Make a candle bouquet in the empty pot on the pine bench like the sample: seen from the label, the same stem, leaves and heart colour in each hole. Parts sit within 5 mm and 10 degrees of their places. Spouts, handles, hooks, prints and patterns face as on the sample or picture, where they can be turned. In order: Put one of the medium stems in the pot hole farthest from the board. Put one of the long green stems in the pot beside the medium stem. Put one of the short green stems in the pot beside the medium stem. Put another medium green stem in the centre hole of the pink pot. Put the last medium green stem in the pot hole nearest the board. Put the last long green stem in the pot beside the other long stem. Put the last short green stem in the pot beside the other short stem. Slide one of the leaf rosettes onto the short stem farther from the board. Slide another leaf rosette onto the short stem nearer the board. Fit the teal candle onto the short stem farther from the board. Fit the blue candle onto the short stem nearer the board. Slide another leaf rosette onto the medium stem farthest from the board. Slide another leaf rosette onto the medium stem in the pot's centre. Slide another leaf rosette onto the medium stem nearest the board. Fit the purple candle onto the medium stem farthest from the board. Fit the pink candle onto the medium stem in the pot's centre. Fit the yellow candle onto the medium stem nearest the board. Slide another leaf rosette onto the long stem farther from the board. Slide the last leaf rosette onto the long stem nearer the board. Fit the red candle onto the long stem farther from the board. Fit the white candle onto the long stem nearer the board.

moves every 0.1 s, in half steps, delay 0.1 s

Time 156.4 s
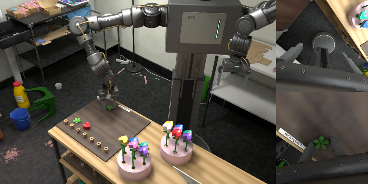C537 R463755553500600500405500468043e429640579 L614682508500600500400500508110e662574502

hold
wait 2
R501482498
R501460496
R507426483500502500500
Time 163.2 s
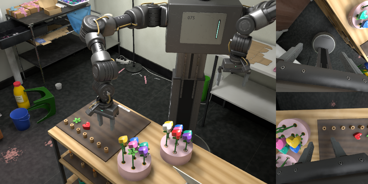C537 R464715475500600500411500546051e450620529 L614682508500600500400500508110e663574502

R410536604500490500500e430514597
R410536604500490500500e438514598
R410536604500490500500e445528601
R411536602500490500500e450534605
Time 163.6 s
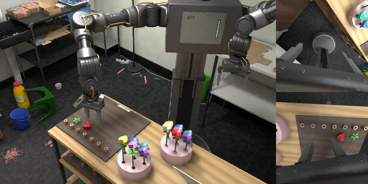C537 R446722495500600500408500540051e437624549 L613682508500600500400500508110e662574501

R411540602500490500500
R413548601500490500500
R418558595500492500500
R425572587502492501500
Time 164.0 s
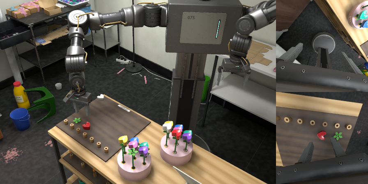C537 R431730512501600500406501534051e431628563 L614682508500600500400500508110e662574502

R441580567
R462580543499496502500
R480566522e503532499
R493544508e502530494
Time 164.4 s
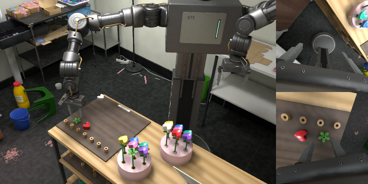C537 R420746525500600500405500530051e430635569 L614682508500600500400500508110e662574502

R497522501500500500500
hold
hold
hold
hold
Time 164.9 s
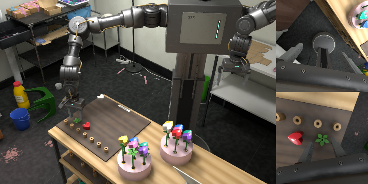C537 R420749525500600500405500530051e430637569 L614682508500600500400500508110e663574502

R502518501
R502536501
R502536501
R501520498
R503508499
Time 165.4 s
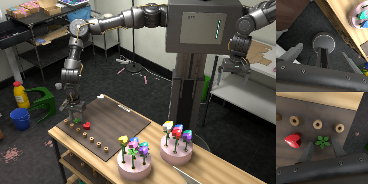C537 R420754525500600500405500531051e431640566 L614682508500600500400500508110e663574502

R502502501
hold
R500498500500500500488
R500500500
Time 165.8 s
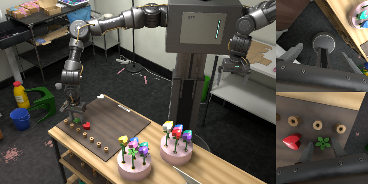C537 R420755525500600500405500531051e431640566 L614682508500600500400500508110e662574502

hold
hold
hold
hold
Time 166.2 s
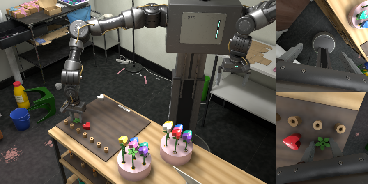C537 R420755525500600500405500531042e431640566 L614682508500600500400500508110e662574502

R500482500
R503458499
R509422488500498500500
R519398479
R536384456500494500500
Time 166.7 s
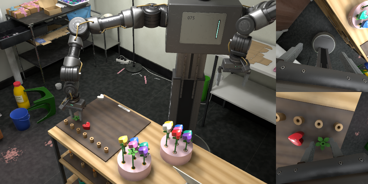C537 R421746524500600500405500530042e430635571 L613682508500600500400500508110e662574502

R552390439500492500500
R570406416500490500500
R579426402502490501500
R586444394502488501500e528476401
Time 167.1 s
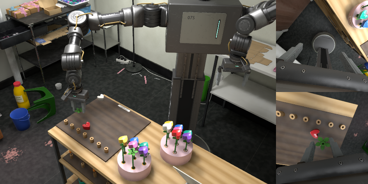C537 R432725511500600499403500525042e431630564 L614682508500600500400500508110e662574502

R590456391500488500500e537472394
R592462390500486500500e545476391
R592464392501486498500e553478392
R592464392501486498500e567470389
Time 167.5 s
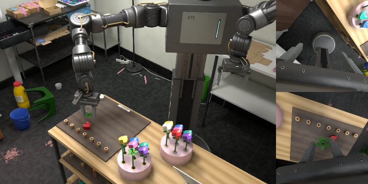C537 R449717490500600500401500516042e440625543 L614682508500600500400500508110e662574502

R590464391500488500500e577468391
R590464391500488500500e583472397
R592464392500486500500
R591466394500486500500
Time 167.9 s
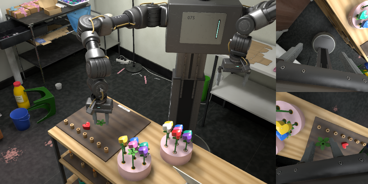C537 R467710469500600500400500508042e456620522 L614682508500600500400500508110e662574502

R588472395499488502500
R580484405497490501500
R569496417498490499500
R545510447
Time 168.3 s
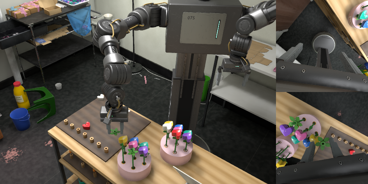C537 R484705449500600500400500499042e478619506 L614682508500600500400500508110e662574502

R526518467500496500500
R507516488
hold
hold
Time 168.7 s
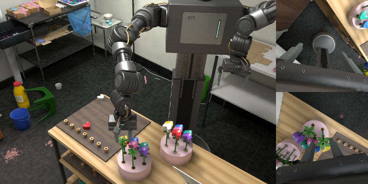C537 R489708443500600500400500497042e486622502 L614682508500600500400500508110e662574502

hold
hold
R500506500
R499514502500502500500
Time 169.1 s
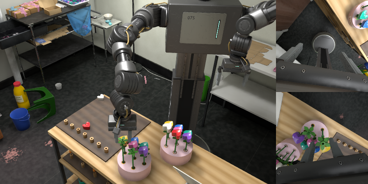C537 R488708443500600500400500497042e486622502 L614682508500600500400500508110e663574502

R499522502
R499526502
R500534500
R500536500
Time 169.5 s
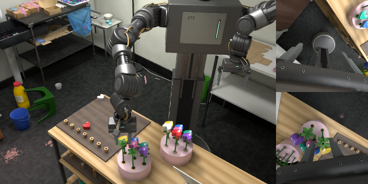C537 R488712443500600500400500498042e486626502 L614682508500600500400500508110e663574502

R502530501
R502518501
hold
R500502500
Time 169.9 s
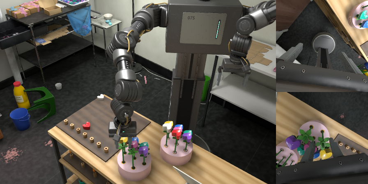C537 R488717443500600500400500498042e487628502 L614682508500600500400500508110e663574502

hold
hold
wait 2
R500502500500500500509
hold
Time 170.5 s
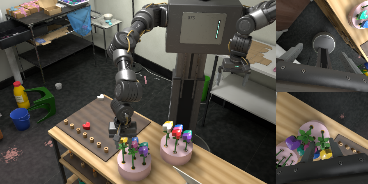C537 R488717443500600500400500498042e487629502 L614682508500600500400500508110e663574502

hold
hold
hold
hold
hold
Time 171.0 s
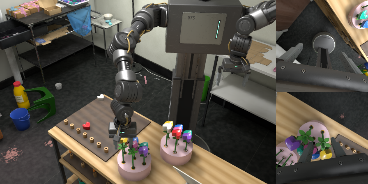C537 R488718443500600500400500498051e487629502 L614682508500600500400500508110e663574502

hold
R500490500
R500480500
R500464500
R498454506
R481448527500508500500
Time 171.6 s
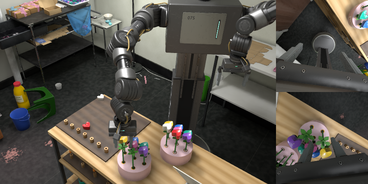C537 R488713443500600500400500498051e485625502 L614682508500600500400500508110e663574502

R460454553499516502497e415454546
R435476584500528500500e384464571
R421502604500534500500e377490585
R413522612501538498500e382502593
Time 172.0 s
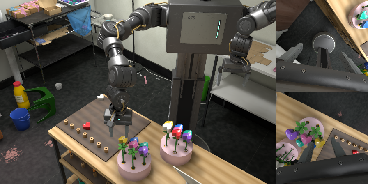C537 R480706455499600499401499511048e465619514 L614682508500600500400500508110e663574502

R416528611501538498500e396502597
R418534612501538498500e408506599
R417534614500538500500
R418536612500538500500
